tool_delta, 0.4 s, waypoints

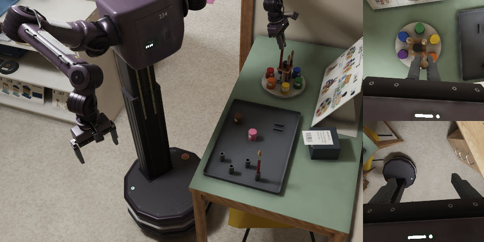R -340 1018 844, 0 100 0, -82 0 -58, 110. L 368 1209 1564, 26 95 -18, -56 0 -83, 12. Base. Camera 1447, -6 73 68, 100 8 0

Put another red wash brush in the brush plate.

R500500500 L484500548500499501497
